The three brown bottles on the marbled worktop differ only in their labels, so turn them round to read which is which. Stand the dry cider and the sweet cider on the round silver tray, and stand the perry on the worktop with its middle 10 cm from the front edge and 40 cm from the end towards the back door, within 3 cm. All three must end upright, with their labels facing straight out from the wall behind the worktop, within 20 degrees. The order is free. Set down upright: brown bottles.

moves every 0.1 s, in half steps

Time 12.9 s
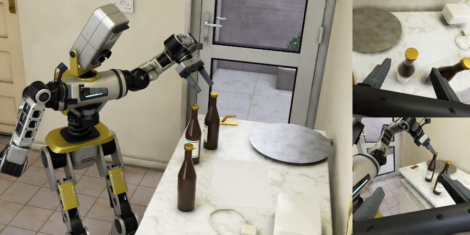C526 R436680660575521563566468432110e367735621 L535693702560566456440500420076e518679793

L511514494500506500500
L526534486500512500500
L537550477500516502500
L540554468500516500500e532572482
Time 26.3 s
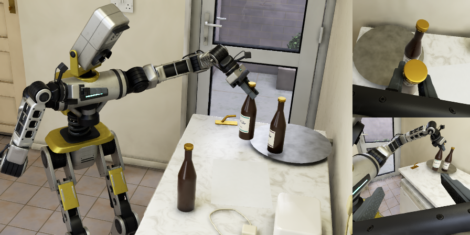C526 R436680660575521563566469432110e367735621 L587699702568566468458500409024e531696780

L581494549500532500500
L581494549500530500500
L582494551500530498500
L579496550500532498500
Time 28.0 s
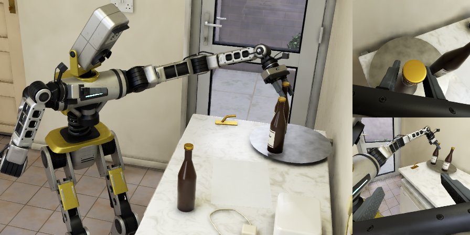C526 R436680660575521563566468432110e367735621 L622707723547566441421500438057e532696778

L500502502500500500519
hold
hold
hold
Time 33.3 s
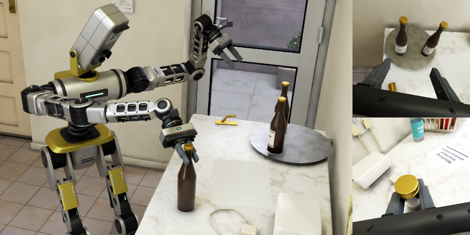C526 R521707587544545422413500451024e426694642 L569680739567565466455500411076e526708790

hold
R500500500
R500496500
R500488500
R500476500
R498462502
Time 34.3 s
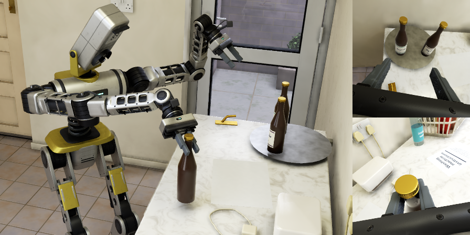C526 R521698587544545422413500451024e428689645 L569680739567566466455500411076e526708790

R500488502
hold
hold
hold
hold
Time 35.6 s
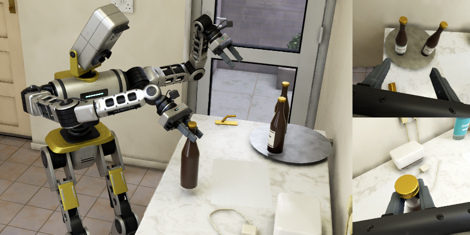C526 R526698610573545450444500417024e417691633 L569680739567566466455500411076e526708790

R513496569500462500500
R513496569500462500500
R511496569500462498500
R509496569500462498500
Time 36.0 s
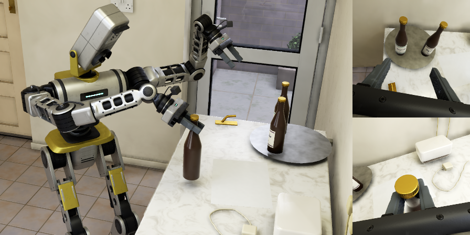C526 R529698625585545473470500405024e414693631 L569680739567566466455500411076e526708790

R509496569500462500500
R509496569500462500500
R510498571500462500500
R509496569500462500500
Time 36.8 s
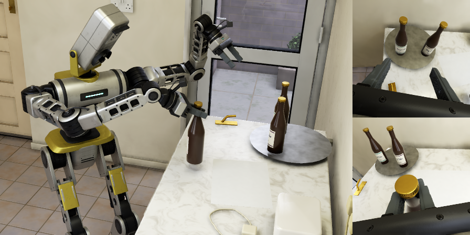C526 R533697656586546524527500404024e419699634 L569680739567566466455500411076e526708790

R506500570500462498500
R505502568500462498500
R505508566500462500500
R502514562500464500500
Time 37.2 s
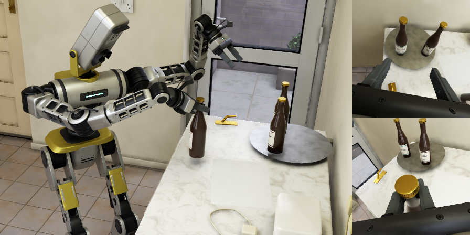C526 R535699671575545548553501415024e426702640 L569680739567566466455500411076e526708790

R500526546500466500500
R498536529498472500500
R498534512498484500500
R497522505500494500500
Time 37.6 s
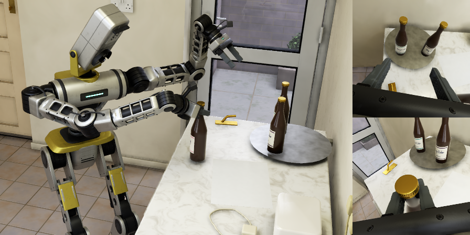C526 R535707676566545560567500426024e430706646 L569680739567566466455500411076e526708790

R496510501
hold
hold
hold
R500502500500500500540
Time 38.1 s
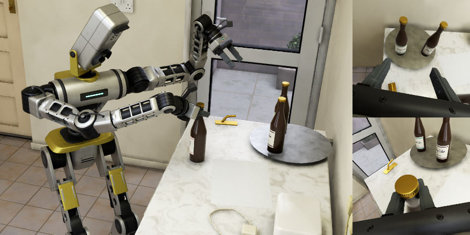C526 R534707676566545560567500426024e430707645 L569680739567565466455500411076e526708790

R500502500500500500540
R500502500498500500540
hold
hold
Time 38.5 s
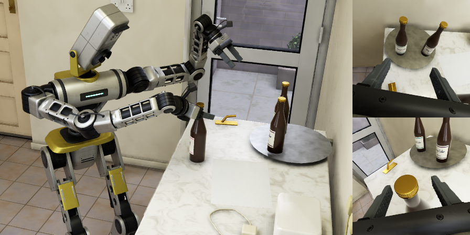C526 R534707676566545560567499426076e430707645 L569680739567565466455500411076e526708790

hold
R495492497
R488476489
R479456479500502500500
R472438472500504502500
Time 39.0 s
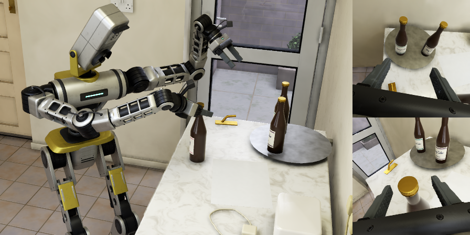C526 R532702674567545559567499425076e428704643 L569680739567566466455500411076e526708790

R459430469500510500500
R446430473500518500500
R431440481500522500500
R418454493502522500500
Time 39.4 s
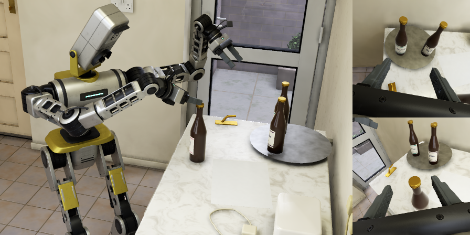C526 R520688668573546551557499418076e418699633 L569680739567565466455500411076e526708790

R410470504502522500500
R405480511500522500500
R403484513500522502500e424486462
R405484513500522502500
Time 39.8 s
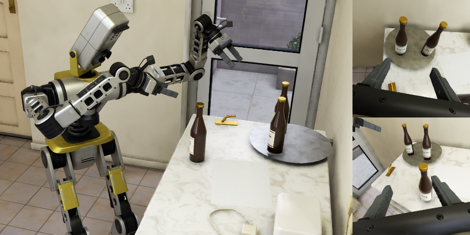C526 R500682670581545537542500409076e400696622 L569680739567565466455500411076e526708790

R415488512500520500500
R429490510500516500500
R452494506500512502500
hold
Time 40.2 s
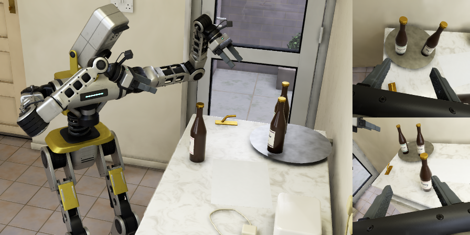C526 R484680672585545526529500404076e389692619 L569680739567565466455500411076e526708790

R498500502
hold
hold
hold
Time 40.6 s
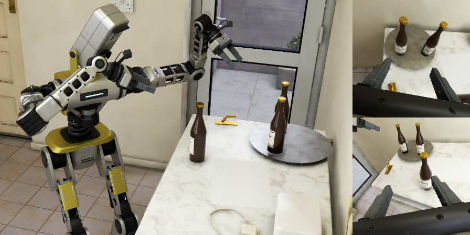C526 R484680672585545526529500404076e388691619 L569680739567565466455500411076e526708790

R500500500
hold
hold
hold
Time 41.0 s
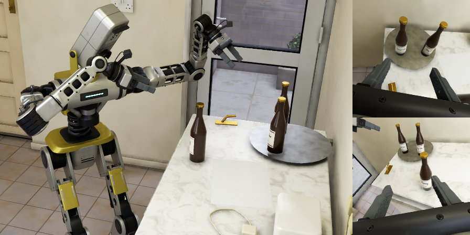C526 R484680672585546526529500404076e389691619 L569680739567565466455500411076e526708790

hold
hold
hold
hold
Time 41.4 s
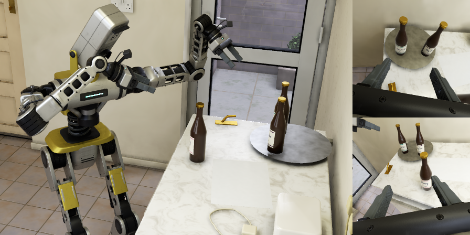C526 R484680672585546526529500404076e389691619 L569680739567565466455500411076e526708790

done
